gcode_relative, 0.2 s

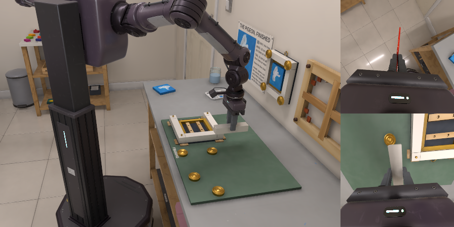R 180 -596 118, 0 0 -100, 71 71 -1, 29. L 441 364 195, 41 7 -91, 18 -98 0, 3. Base. Camera -821 -957 725, 74 48 -47, 55 -83 1

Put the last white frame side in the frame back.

T1 G91 G1 X0.3 Y0.0 Z0.0 A0.0 B0.0 C0.0 S0.0
T2 G91 G1 X0.5 Y-0.1 Z-0.2 A0.0 B0.0 C0.0 S0.0
M100 (base) 10.5 10.9 -0.1
